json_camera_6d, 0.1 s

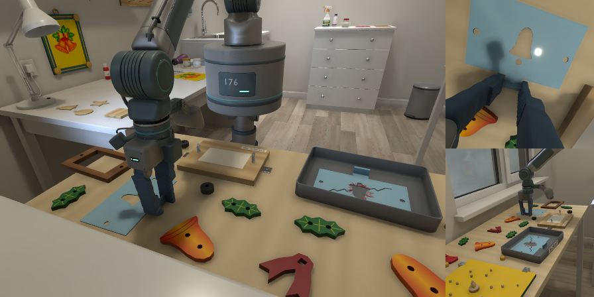R -117 102 519, 3 88 47, 37 -45 82, 31. Base. Camera 340, -3 -88 -47
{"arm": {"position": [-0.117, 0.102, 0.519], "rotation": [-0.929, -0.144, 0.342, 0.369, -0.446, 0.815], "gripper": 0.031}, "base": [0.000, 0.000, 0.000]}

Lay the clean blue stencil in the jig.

{"arm": {"position": [-0.117, 0.100, 0.518], "rotation": [-0.929, -0.145, 0.342, 0.370, -0.445, 0.816], "gripper": 0.001}, "base": [0.000, 0.000, 0.000]}
